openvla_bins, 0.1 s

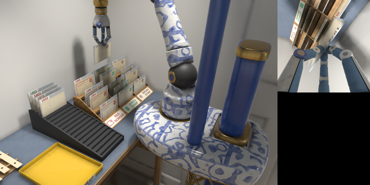R -189 -257 1211, -3 86 50, -87 -28 42, 0, tips 0 -9 147, 6 4 146, -6 4 146. Base. Camera 704, 3 -88 -47

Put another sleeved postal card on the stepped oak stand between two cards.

138 122 143 128 128 128 0 128 128 128 128 128 128 128 128 128 128 128 128
